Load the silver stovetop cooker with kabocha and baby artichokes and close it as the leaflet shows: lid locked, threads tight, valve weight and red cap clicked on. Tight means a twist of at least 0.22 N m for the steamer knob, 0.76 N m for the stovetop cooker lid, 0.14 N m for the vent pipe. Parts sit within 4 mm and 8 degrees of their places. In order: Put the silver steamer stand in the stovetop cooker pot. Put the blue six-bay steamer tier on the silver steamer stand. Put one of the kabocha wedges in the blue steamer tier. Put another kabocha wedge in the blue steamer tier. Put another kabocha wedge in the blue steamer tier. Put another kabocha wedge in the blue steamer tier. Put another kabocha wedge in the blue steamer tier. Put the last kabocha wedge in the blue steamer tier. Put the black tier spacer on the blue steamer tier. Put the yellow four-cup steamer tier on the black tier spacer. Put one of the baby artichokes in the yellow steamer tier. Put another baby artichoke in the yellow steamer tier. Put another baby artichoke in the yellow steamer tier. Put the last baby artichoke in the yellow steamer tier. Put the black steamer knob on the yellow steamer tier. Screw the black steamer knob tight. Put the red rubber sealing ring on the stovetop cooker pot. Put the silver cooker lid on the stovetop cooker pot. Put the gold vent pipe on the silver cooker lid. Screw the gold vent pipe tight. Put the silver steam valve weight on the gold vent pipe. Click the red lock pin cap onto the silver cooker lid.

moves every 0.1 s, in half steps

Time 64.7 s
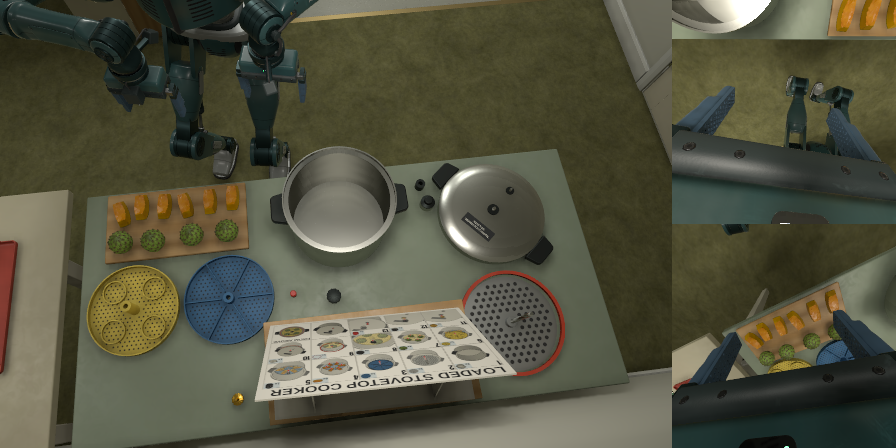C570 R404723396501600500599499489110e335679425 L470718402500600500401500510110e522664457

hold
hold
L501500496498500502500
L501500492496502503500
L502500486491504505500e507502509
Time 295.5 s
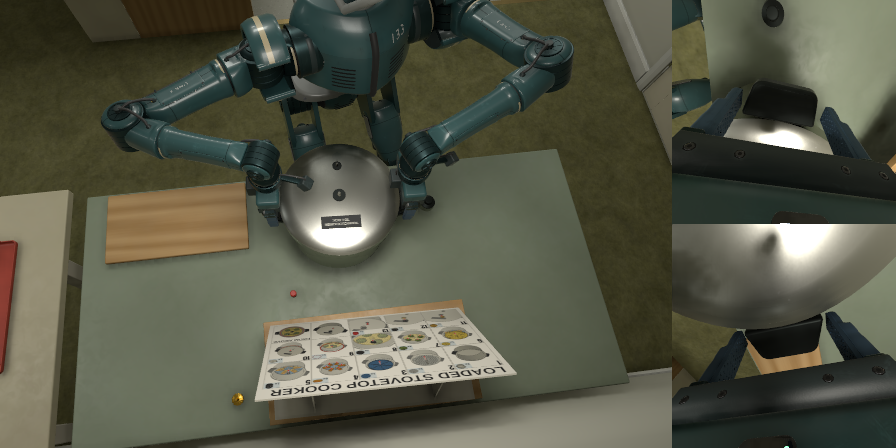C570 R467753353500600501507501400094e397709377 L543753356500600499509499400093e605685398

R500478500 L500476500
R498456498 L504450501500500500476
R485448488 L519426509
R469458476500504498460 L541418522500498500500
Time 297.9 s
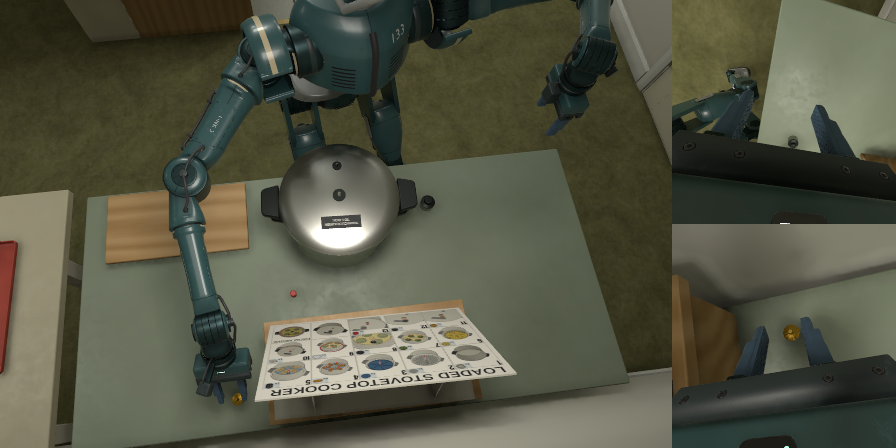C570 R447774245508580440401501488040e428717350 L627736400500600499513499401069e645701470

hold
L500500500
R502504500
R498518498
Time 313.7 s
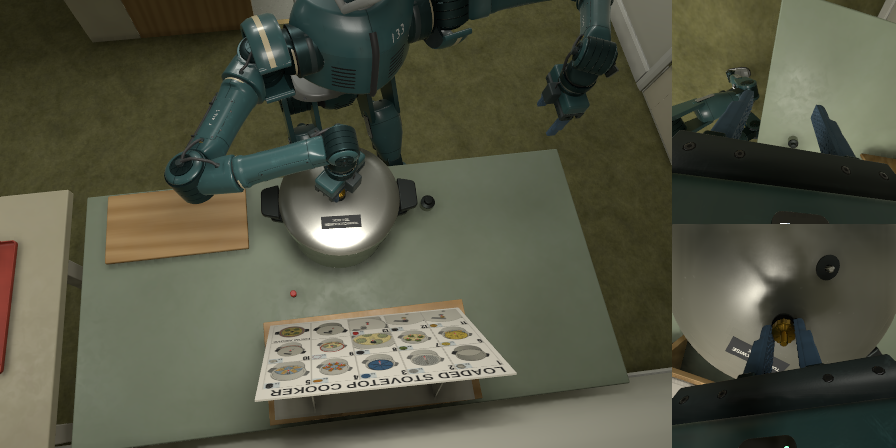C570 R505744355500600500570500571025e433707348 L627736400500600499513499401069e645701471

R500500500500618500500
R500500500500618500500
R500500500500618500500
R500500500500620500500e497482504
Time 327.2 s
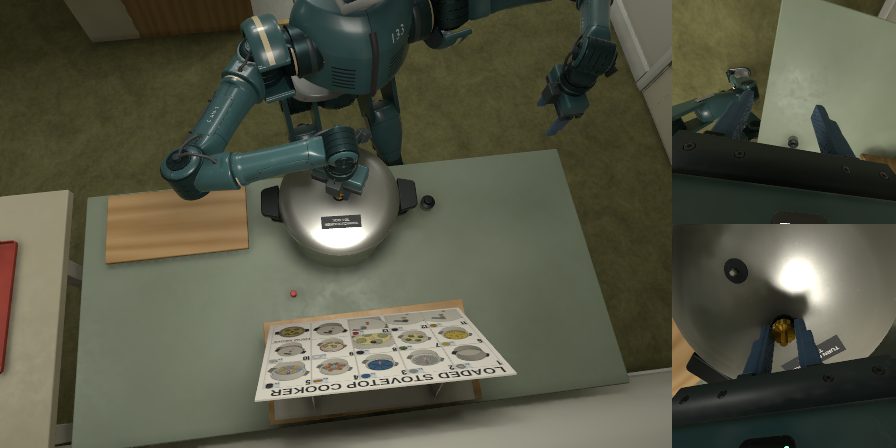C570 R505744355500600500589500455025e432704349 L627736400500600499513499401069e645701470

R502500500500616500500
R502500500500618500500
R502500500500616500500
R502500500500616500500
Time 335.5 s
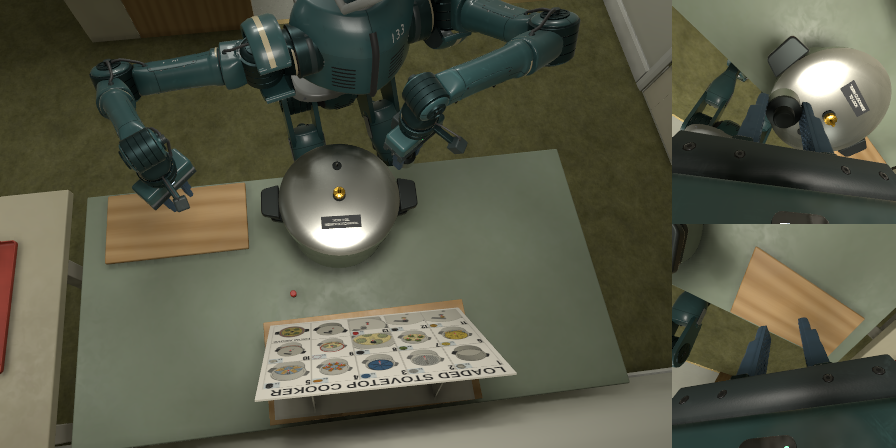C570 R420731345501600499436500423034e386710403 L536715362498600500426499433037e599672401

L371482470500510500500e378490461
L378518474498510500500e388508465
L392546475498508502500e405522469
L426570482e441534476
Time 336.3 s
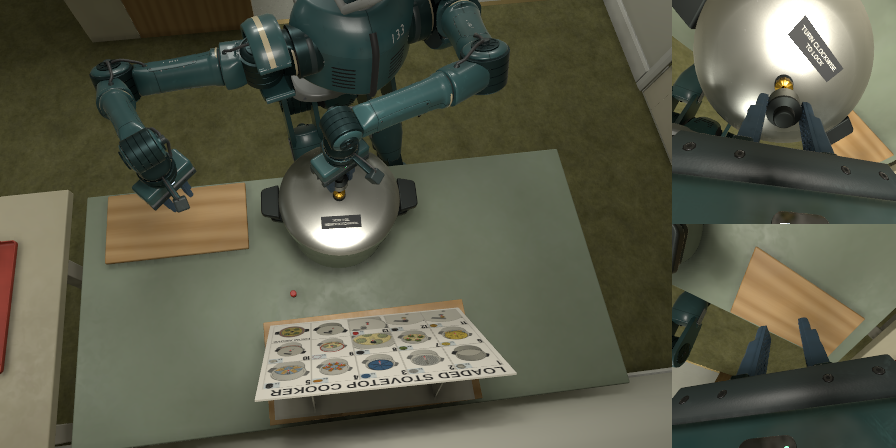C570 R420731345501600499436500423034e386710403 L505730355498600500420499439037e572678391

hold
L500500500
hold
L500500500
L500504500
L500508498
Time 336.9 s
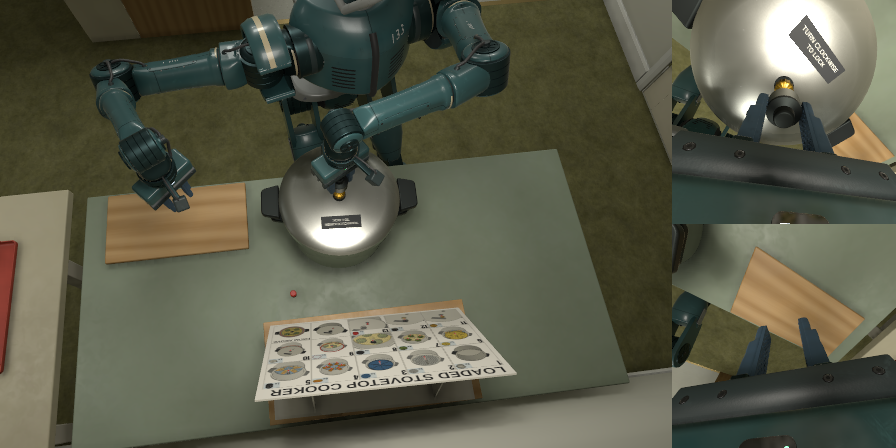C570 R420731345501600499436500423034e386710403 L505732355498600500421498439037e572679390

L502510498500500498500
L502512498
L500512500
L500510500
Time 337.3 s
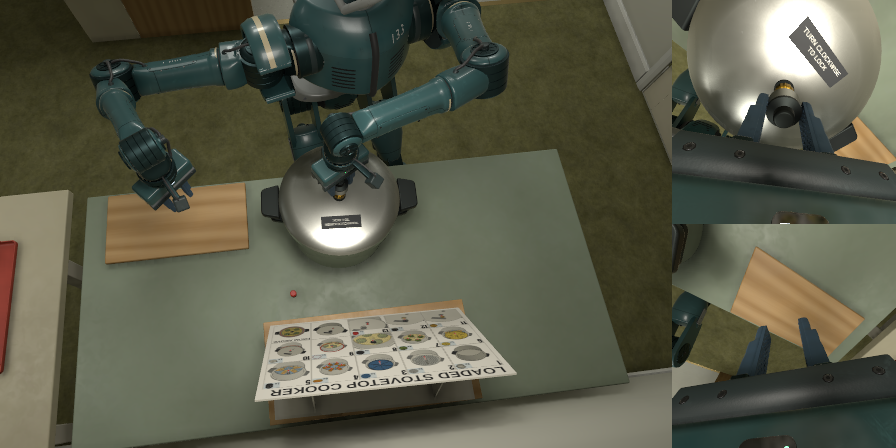C570 R420731345501600499436500423034e386710403 L505734355499600500421499439037e572680390

L500510500
L500510500
L500510500
L500510500
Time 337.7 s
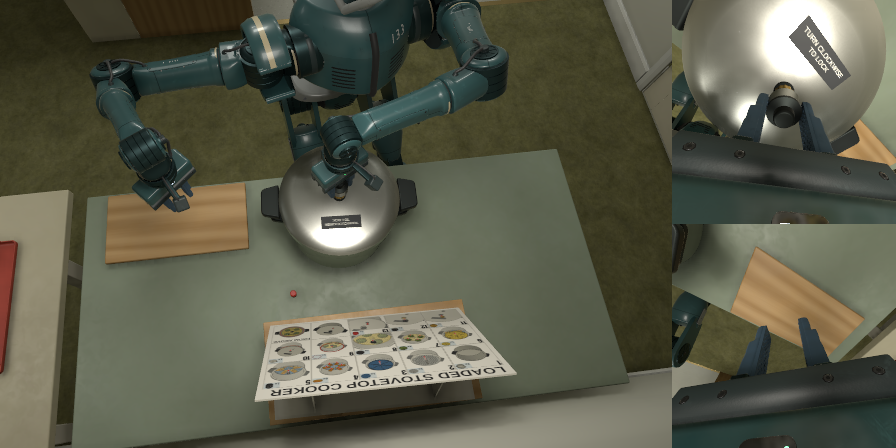C570 R420731345501600499436500423034e386710403 L505737355499600500421499439037e572681389

L500512500
L500510500
L500506500
hold
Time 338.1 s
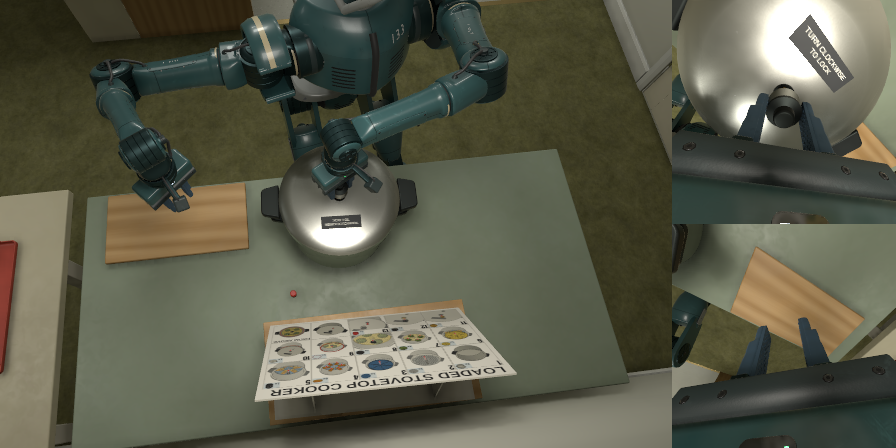C570 R420731345501600499436500423034e386710403 L505739355499600500421499439037e572682389

hold
hold
L500502500
L500510500500500502500
L500516500
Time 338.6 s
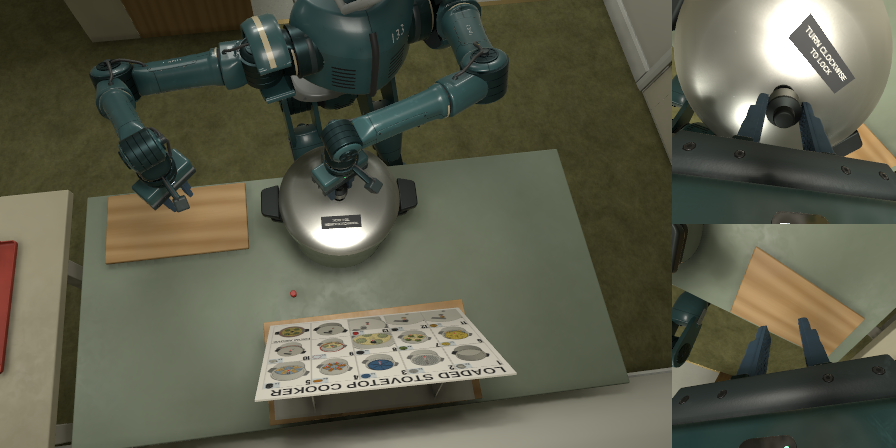C570 R420731345501600499436500423034e386710403 L505740355498600500421498439037e572682389

L500518500
L500520500
L500524500
hold
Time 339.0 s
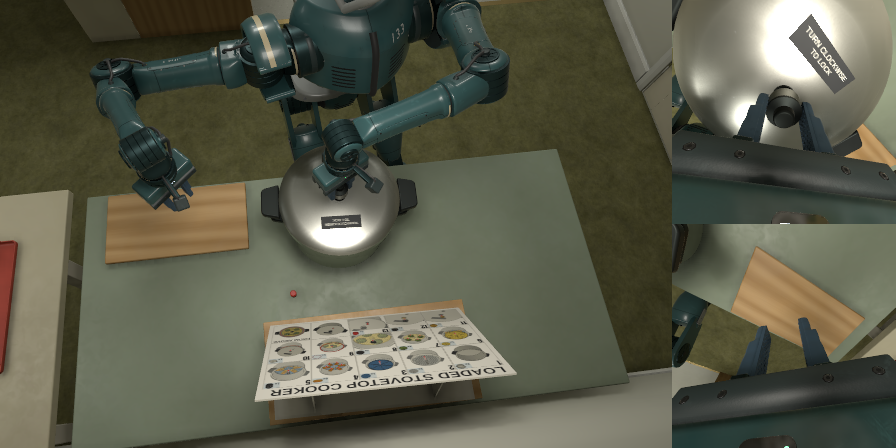C570 R420731346501600499436500423034e386710403 L505740355498600499421498439037e573683389

L498524500
hold
L498526500
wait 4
L498520500
L498516502
L498512502
L498508500
L498506500
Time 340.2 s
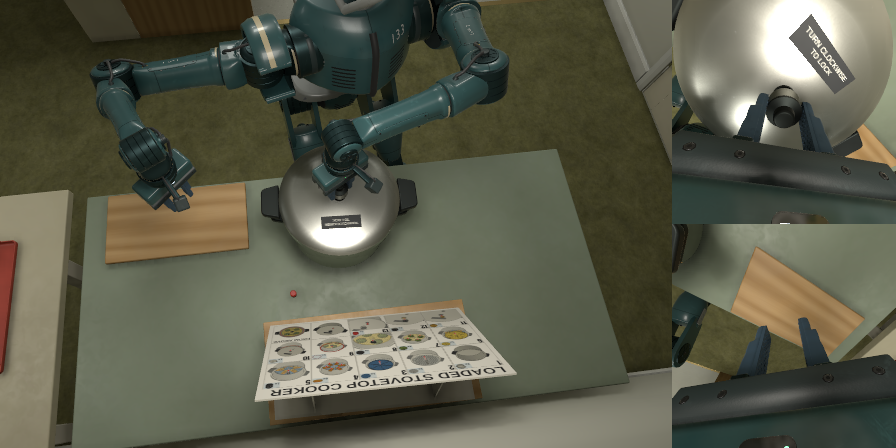C570 R420731345501600499436500423034e386710403 L505740355498600500421499439037e573683389

L498504500
hold
L498502500
hold
L498500500
hold
L498498500
hold
L498496500
hold
L498494500
L498500500
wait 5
L498500500500500500513
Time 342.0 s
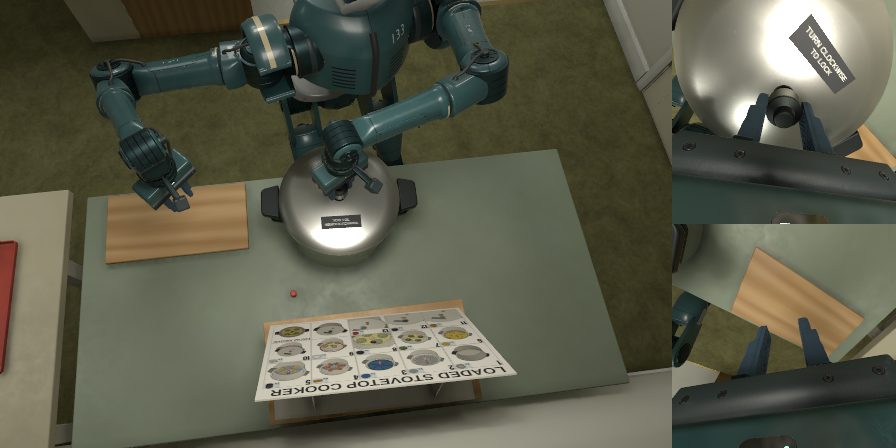C570 R420731345501600499436500423034e386710403 L505740355499600500421499439037e573683389

hold
hold
hold
hold
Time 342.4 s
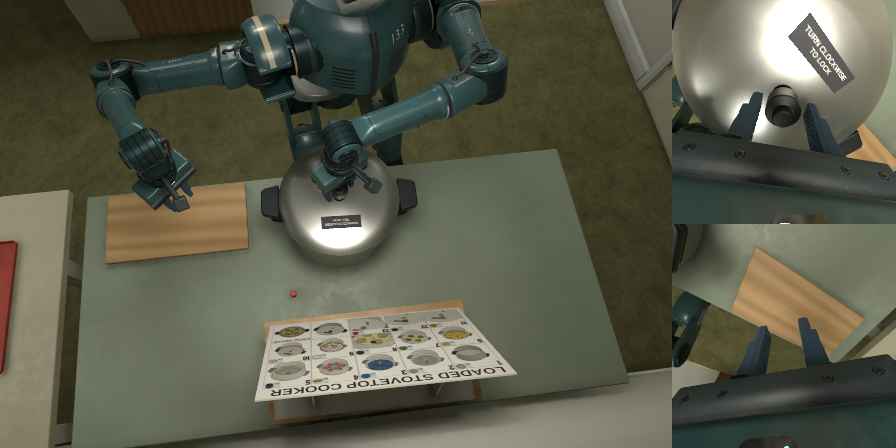C570 R420731345501600499436500423034e386710403 L505740354499600500421499439050e572683389

hold
hold
hold
L502500502
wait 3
R518508488500498500496 L502480500
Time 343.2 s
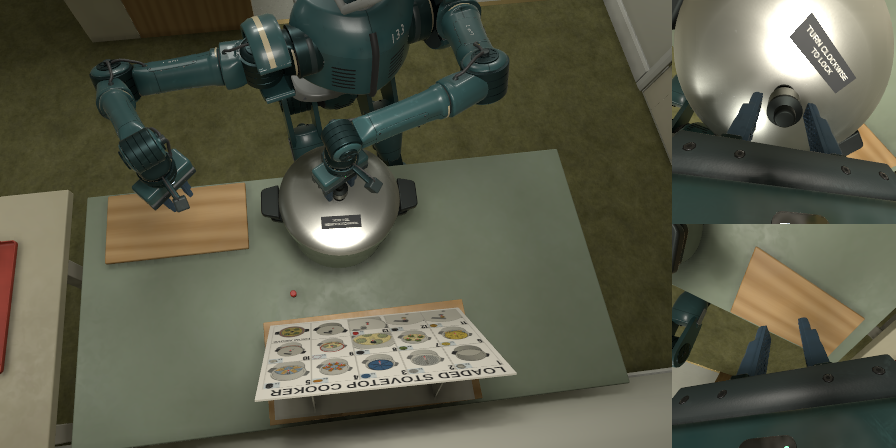C570 R420731345501600499436500423034e386710403 L505740355499600500421499439050e573682389

R538520475500496500500 L508456501
R562542458500488500500 L527432508
R580560444500480500500 L550420519
R593572436500472500500 L579428529
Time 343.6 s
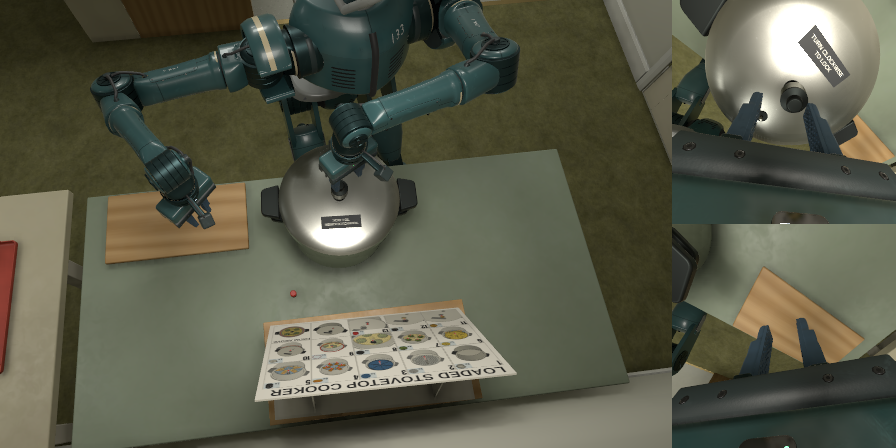C570 R432739337501600499442500418030e389710393 L510727357498600499421498439050e578677392

R600580433500468500500 L604444536
R602582431500464500500 L619466542
R600580431500464500500 L625486545e616496554
R600580431498464500500 L625500547e615506560
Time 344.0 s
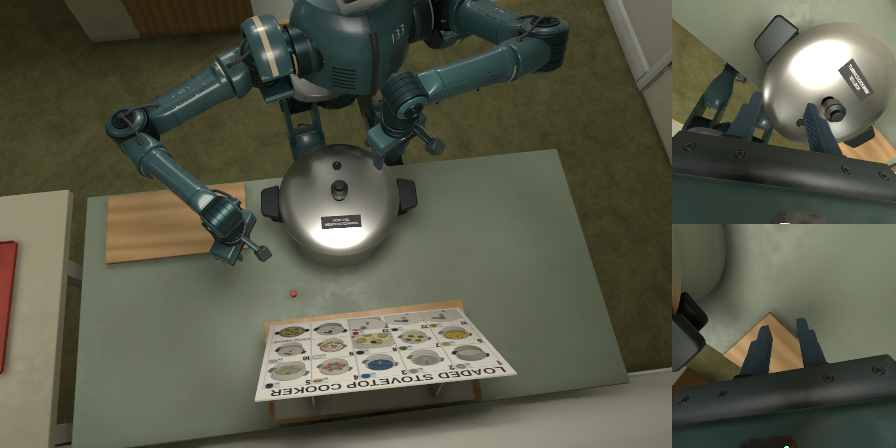C570 R453756322500600501464501407030e400713373 L534719365498600499421498439050e601673401

R598580432498466500500 L625506547e610516565
R587572439498472500500 L625512547e605526573
R573562449498482498500e564520446 L627518547e598534580
R551544463498490498500 L625522547e591540587
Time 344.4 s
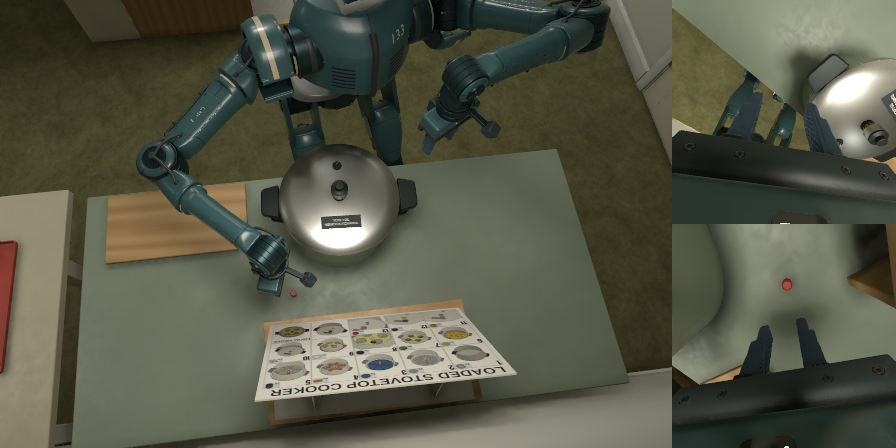C570 R471772310500600501484501401030e415719359 L560721375498600499421498439050e623678416

R534526474 L625526547e582542594
R516512486 L625528545e571546598
L625528545e561552601
L623530547e549552603
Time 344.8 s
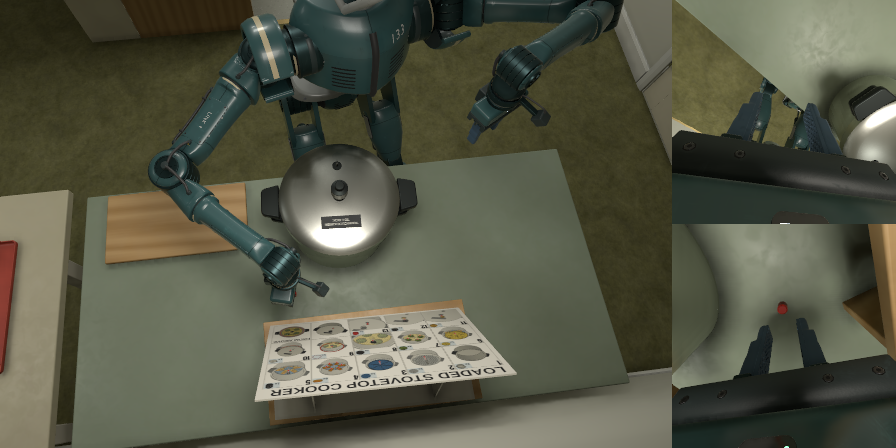C570 R476775306501600500485500401030e419720355 L587726384498600499421498439050e639688437

L621532547e536550604
L621534545e527552600
R500500500 L619532542e516544593
L606528538502500498500
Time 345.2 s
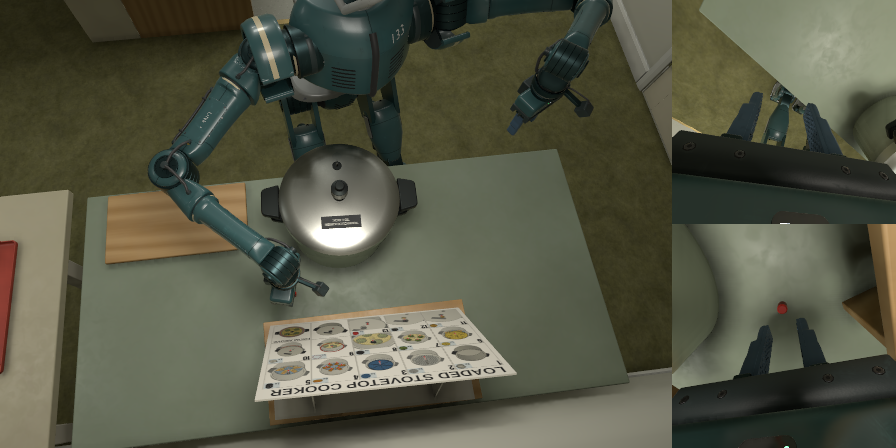C570 R476775306501600500485500401030e419720356 L612733394498600499421498439050e645699459

L587524532
L560518520
L539512513
L519506507
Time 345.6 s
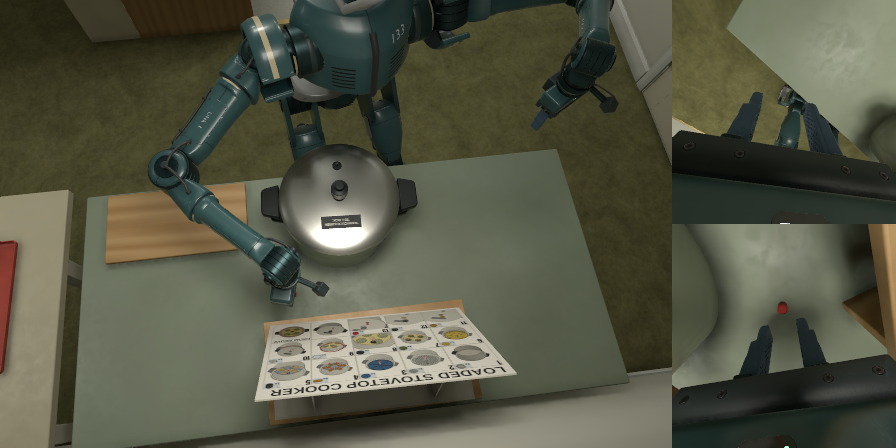C570 R476775306501600500485500401030e419720356 L626736399499600499421499439050e646703469

L508502503
hold
hold
R502518500
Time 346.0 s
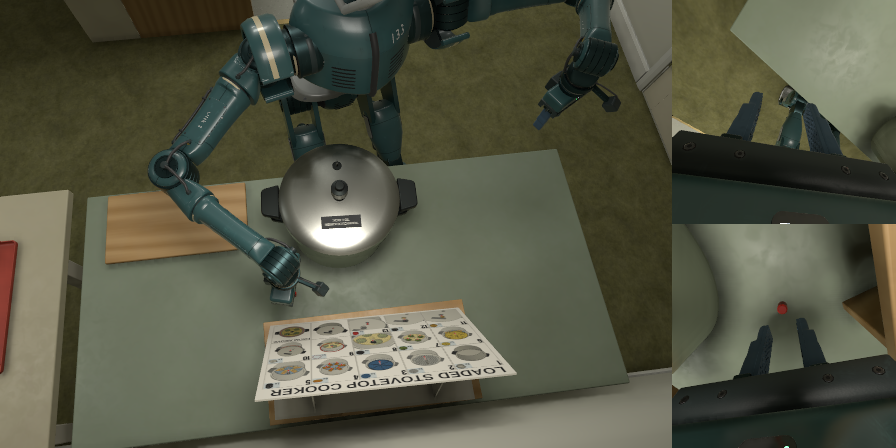C570 R476775306501600500485500401030e419720356 L627737399499600500421499439050e645704469

R504540503500500502500
R504560503
R502566500
R500558500
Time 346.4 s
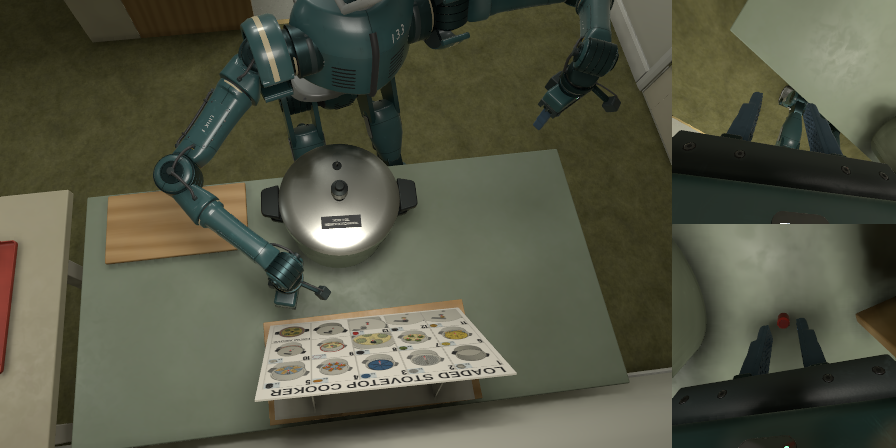C570 R477788307500600500485500401030e420724355 L627737399499600500421499439050e645704469

R500542502
R500524500
R500514500
hold
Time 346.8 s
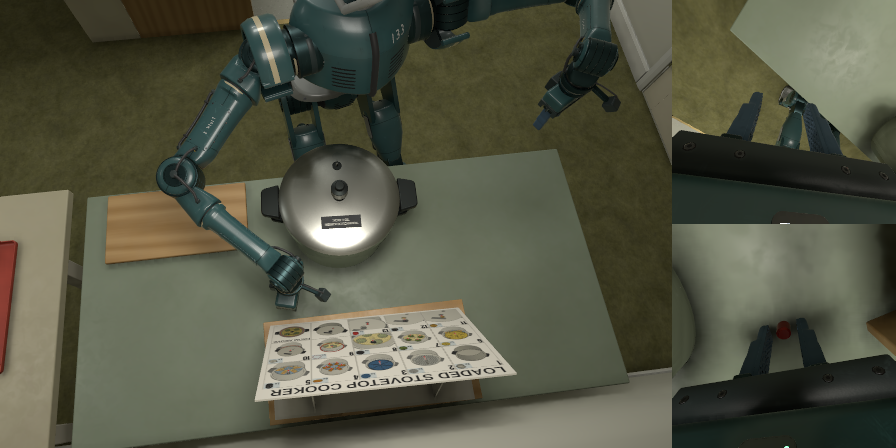C570 R477793307500600500485500401030e421726355 L627737399499600500421499439050e646704469

hold
R500500500500500500477
hold
hold
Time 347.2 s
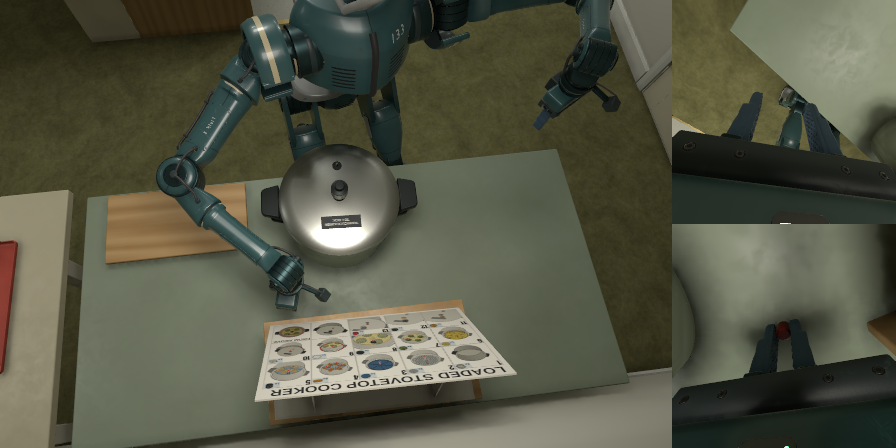C570 R477793307500600500485500401016e421727356 L627737399499600500421499439050e646704469

hold
hold
hold
R500476500
R502450500
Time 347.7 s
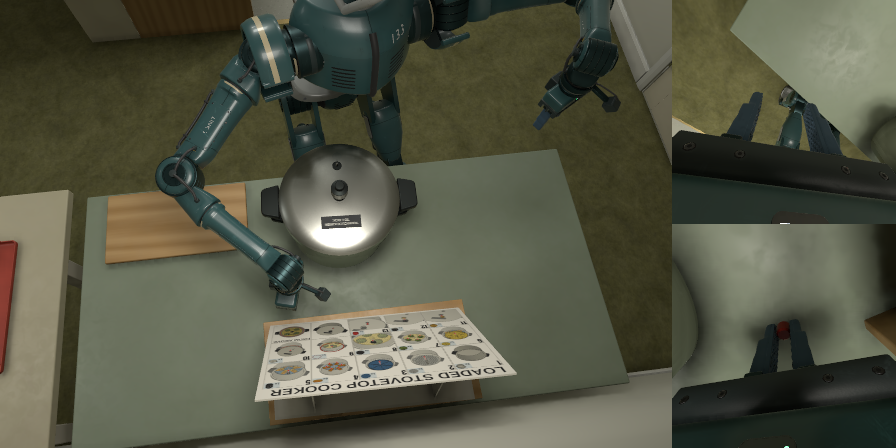C570 R477790307500600500485500401015e421726356 L627737399499600500421499439050e646704469

R502416500500498500500
R502394502500496500500
R503376510500486500500
R507368521502476500500
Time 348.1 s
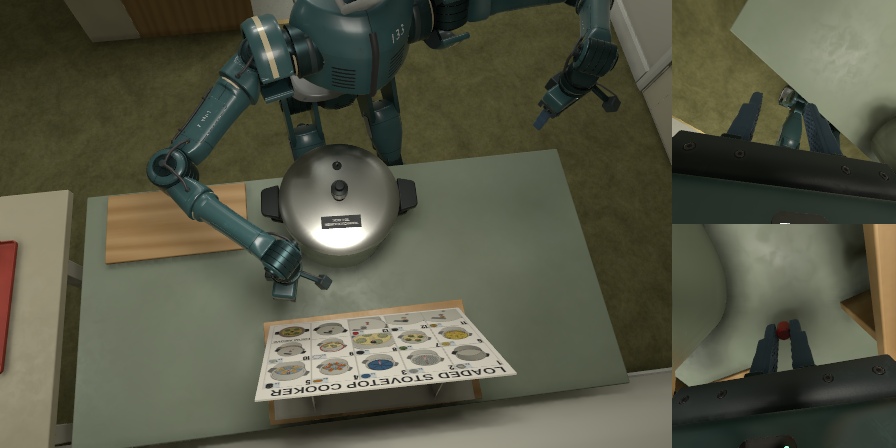C570 R477766308500600499492499400015e419719355 L627737399499600500421499439050e646704469

R514368534502466500500
R520372547500460500500
R526380562500456502500e506448497
R532390575502454502500e504430501
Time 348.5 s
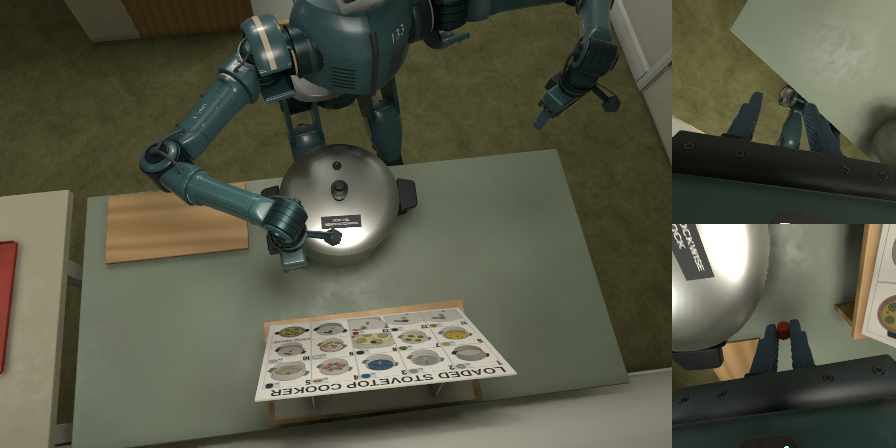C570 R482740319500600499522499402015e419710355 L627737399499600500421499439050e646704469

R537402588502454500500e507416505
R541414598502456500500e505420511
R544426609502456500500e513430508 L500500500
R547440617502456500500e519436507
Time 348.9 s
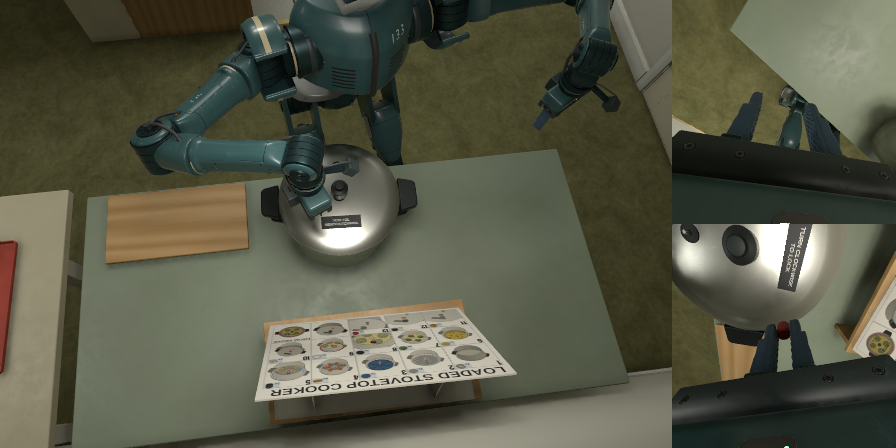C570 R491722341500600499552499415015e421693356 L627737399499600500421499439050e646704469

R550456622502456500500e528446500
R552474624502456500500e539458493
R549500618502464500500e542468489
R542524605502472498500
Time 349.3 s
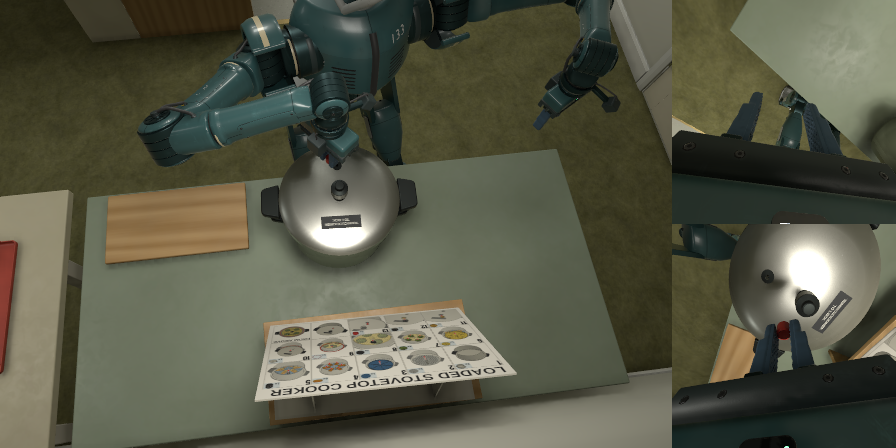C570 R501719366499600498574499433015e428684356 L627737399499600500421499439050e646704469

R530550575502482498500
R518568545502490498500
R509562519
R503544506
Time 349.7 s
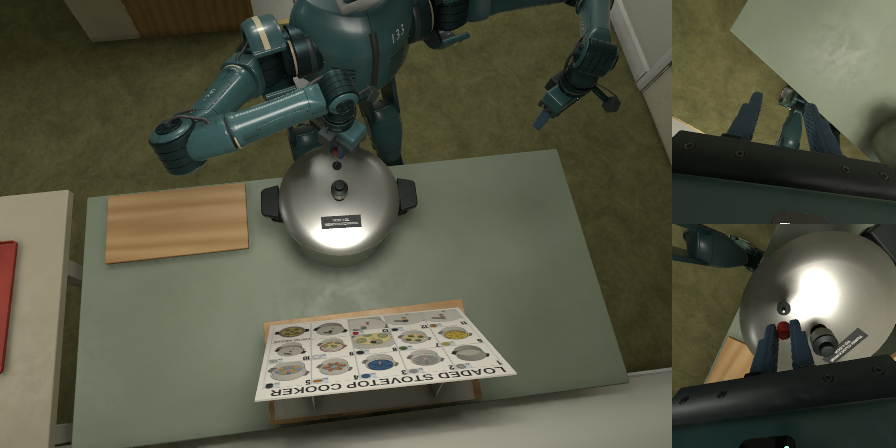C570 R504731374500600499579499438015e433685353 L627737399499600500421499439050e646704469

R502522502
R500508500
hold
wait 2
R500504500
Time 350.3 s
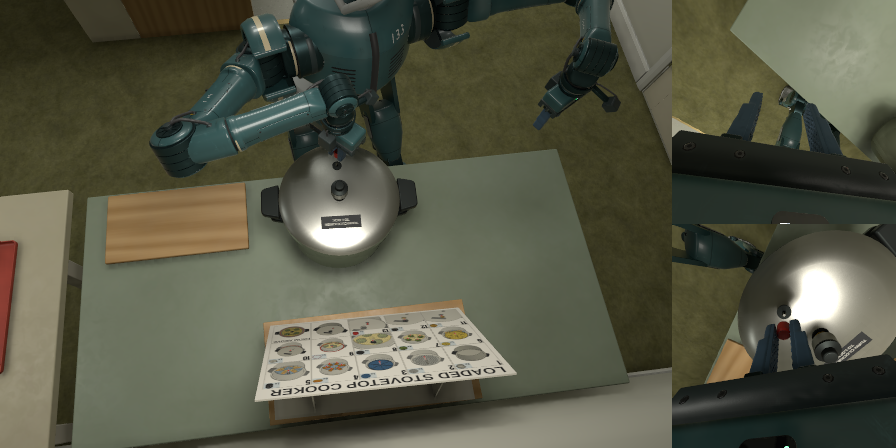C570 R504733374501600499579499438015e433687352 L627737399499600500421499439050e645704469

R500510498502500502500
R500512498
R500512498
R500512500
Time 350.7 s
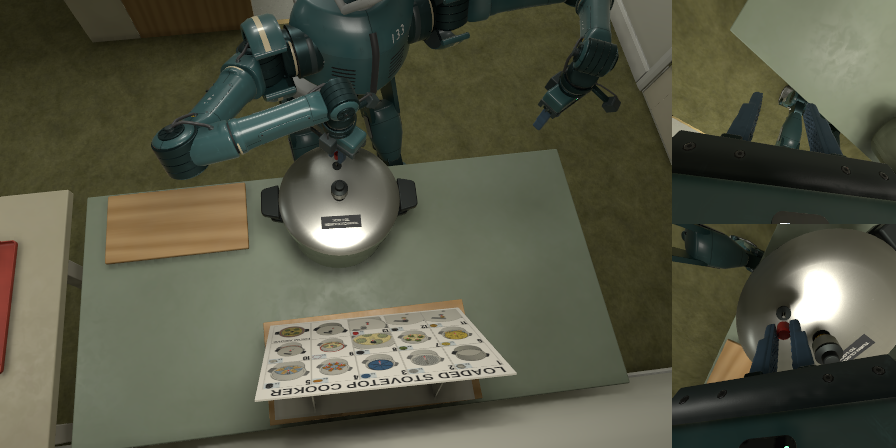C570 R504735374499600500579500438015e433688352 L627737399499600500421499439050e645704469

R500512500
R500512500
R500512500
R500512500
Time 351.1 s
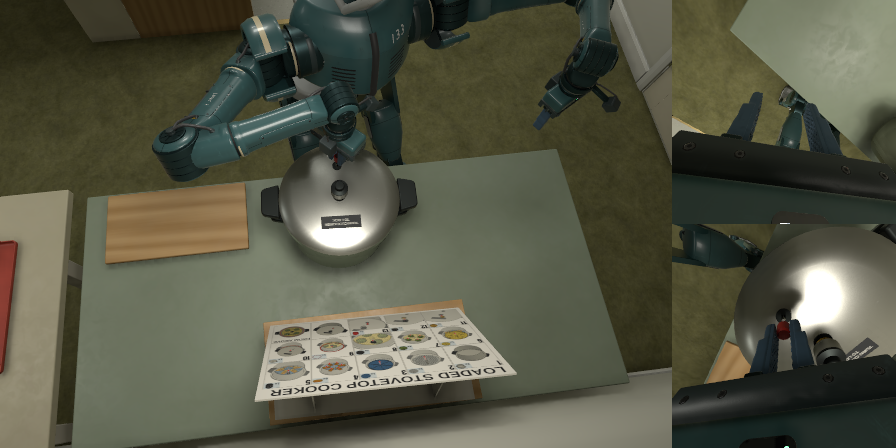C570 R504737374499600500578500438015e433689351 L627737399499600500421499439050e645704469

R500512500
R500510500
R500510500
R500512500
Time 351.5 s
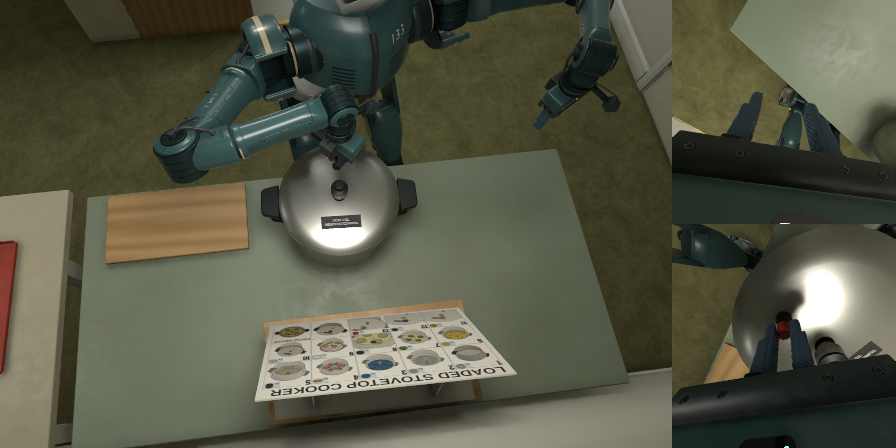C570 R504740374500600500578500438015e433690351 L627737399499600500421499439050e645704469

R500512502
R500512502
R500512500e498498502
R500512500
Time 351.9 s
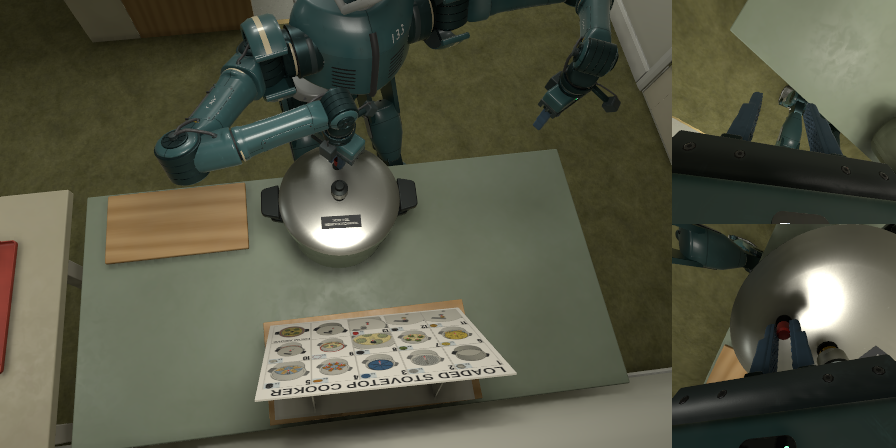C570 R504742374499600500578501438015e433691351 L627737399499600500421499439050e646704469

R500510500
R500510500
hold
R500502500
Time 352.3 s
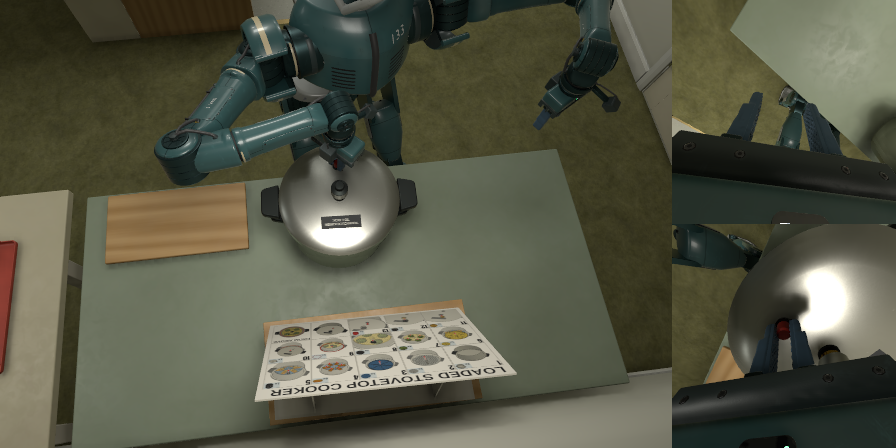C570 R504744374499600500578501438015e433692350 L627737399499600500421499439050e646704469

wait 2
R500502500
R500508500
R500514500498500498500
R500516500
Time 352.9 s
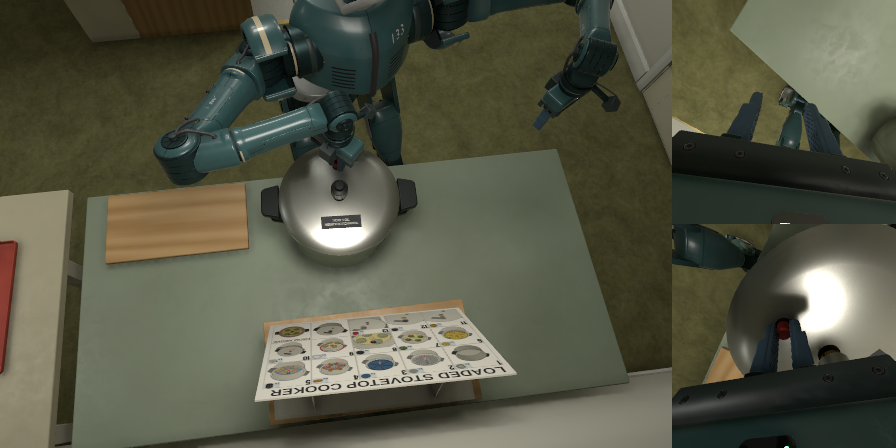C570 R504745374501600499578499438015e433692351 L627737399499600500421499439050e646704469

hold
hold
hold
R500512500
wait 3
R500508500
R500506500
R500502500
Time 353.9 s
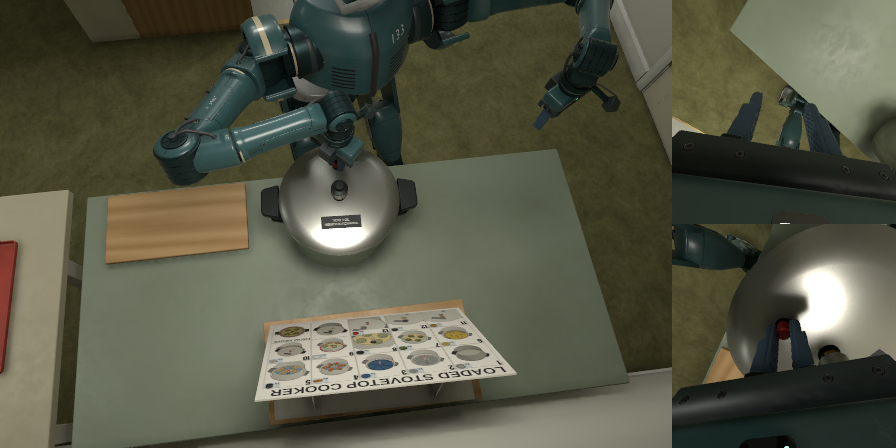C570 R504745374500600499578499438015e432692351 L627737399499600500421499439050e646704469

R500500500
hold
R500498500
hold
R500496500
hold
R500500500
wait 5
R500500500500500500515
